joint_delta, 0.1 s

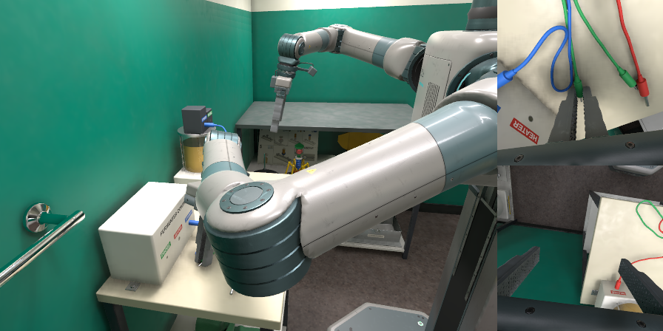R joints 107 58 -101 128 -90 83 -113, 514 -282 183, 17 1 -99, -5 100 0, 128. L joints 74 40 -87 110 63 -99 139, 593 259 15, 14 28 -95, -94 34 -4, 11. Torso joints 715. Camera 350 751 490, 23 -88 -41, -97 -24 -3

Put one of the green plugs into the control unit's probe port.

L498494501506499497511515
